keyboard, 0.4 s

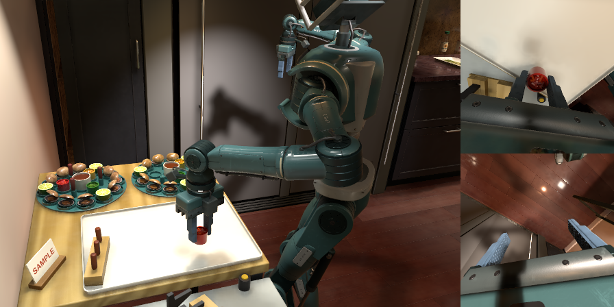R 256 413 1741, 0 100 0, -41 0 -91, 110. L -47 597 809, 0 100 0, 73 0 69, 36. Base. Camera 671, 2 42 91, 100 -4 0

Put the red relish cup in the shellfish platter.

L> a36 r17 w81 q15 x4
